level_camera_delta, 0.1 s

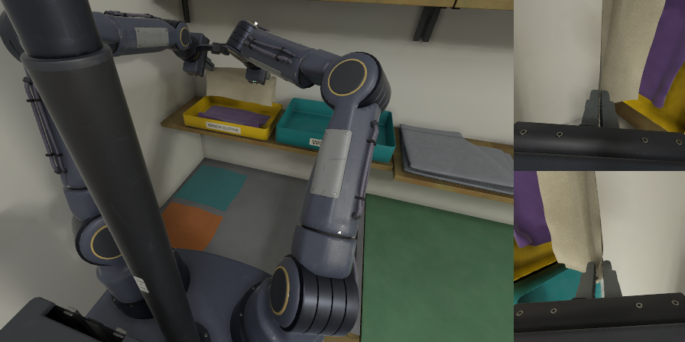R 34 279 845, 27 58 77, 19 -82 55, 10. L -152 279 908, 26 58 77, -18 82 -55, 2. Base. Camera 819, 1 62 78, 100 -1 0

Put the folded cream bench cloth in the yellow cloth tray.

R495505536506499498495 L495504536505500498498
